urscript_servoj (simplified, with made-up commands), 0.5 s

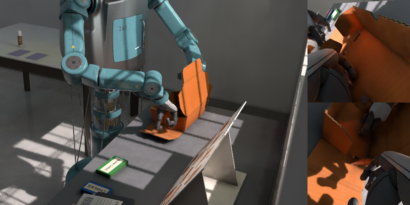R joints 43 38 -51 86 66 -64 -50, 489 -197 35, 10 -19 -98, 20 97 -16, 25, tips 17 19 106, 16 75 108, 6 43 74. L joints 43 19 -63 82 55 -53 -38, 453 12 0, 14 4 -99, -13 99 2, 26, tips 16 -18 106, 16 -75 107, 7 -44 74. Torso joints 342. Base. Camera 1202 -1305 763, -52 74 -42, 80 59 5
right: servoj([0.7529, 0.6551, -0.8897, 1.5051, 1.1588, -1.1093, -0.8736])
right: rq_move(188)
right: set_thumb([0.017, 0.019, 0.106])
right: set_index([0.016, 0.075, 0.108])
right: set_middle([0.006, 0.043, 0.074])
left: servoj([0.7488, 0.3316, -1.0946, 1.4302, 0.9679, -0.9208, -0.6692])
left: rq_move(185)
left: set_thumb([0.016, -0.018, 0.106])
left: set_index([0.016, -0.075, 0.107])
left: set_middle([0.007, -0.044, 0.074])
set_torso([0.342])
set_base([0.000, 0.000, 0.0000])

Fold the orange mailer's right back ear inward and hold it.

right: servoj([0.6553, 0.6698, -0.8537, 1.5545, 1.2540, -0.9924, -0.9471])
right: rq_move(187)
left: servoj([0.7508, 0.3131, -1.1083, 1.3965, 0.9483, -0.9266, -0.6630])
left: rq_move(164)
left: set_index([0.014, -0.090, 0.112])
set_torso([0.341])
